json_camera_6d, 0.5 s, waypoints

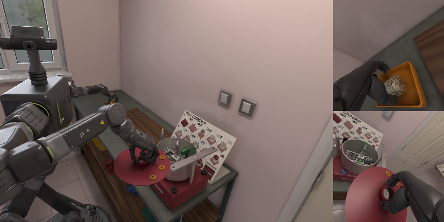R -88 181 697, -8 90 42, 98 -1 21, 41, tips 15 17 124, 24 73 125, 6 74 125, -10 43 56, -22 42 51. L -522 -78 1806, -13 81 57, -52 43 -73, 75, tips 15 -2 124, 24 -92 125, 7 -92 126, -10 -40 66, -22 -39 59. Base. Camera 812, 8 -90 -43
{"right": {"position": [-0.088, 0.181, 0.697], "rotation": [-0.193, -0.431, 0.881, 0.978, -0.007, 0.210], "gripper": 0.041, "thumb": [0.015, 0.017, 0.124], "index": [0.024, 0.073, 0.125], "middle": [0.006, 0.074, 0.125], "ring": [-0.010, 0.043, 0.056], "little": [-0.022, 0.042, 0.051]}, "left": {"position": [-0.522, -0.078, 1.806], "rotation": [0.842, 0.399, -0.363, -0.522, 0.435, -0.734], "gripper": 0.075, "thumb": [0.015, -0.002, 0.124], "index": [0.024, -0.092, 0.125], "middle": [0.007, -0.092, 0.126], "ring": [-0.010, -0.040, 0.066], "little": [-0.022, -0.039, 0.059]}, "base": [0.000, 0.000, 0.000]}

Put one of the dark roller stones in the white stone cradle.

{"right": {"position": [-0.088, 0.180, 0.697], "rotation": [-0.193, -0.432, 0.881, 0.978, -0.007, 0.211], "gripper": 0.027, "thumb": [0.017, 0.047, 0.117], "index": [0.022, 0.058, 0.122], "middle": [0.006, 0.059, 0.121], "ring": [-0.011, 0.043, 0.056], "little": [-0.022, 0.042, 0.050]}, "left": {"position": [-0.505, -0.120, 1.737], "rotation": [0.782, 0.440, -0.442, -0.606, 0.369, -0.704], "gripper": 0.076, "thumb": [0.015, -0.002, 0.124], "index": [0.024, -0.092, 0.125], "middle": [0.006, -0.092, 0.126], "ring": [-0.010, -0.040, 0.066], "little": [-0.021, -0.039, 0.059]}, "base": [0.001, 0.000, 0.000]}
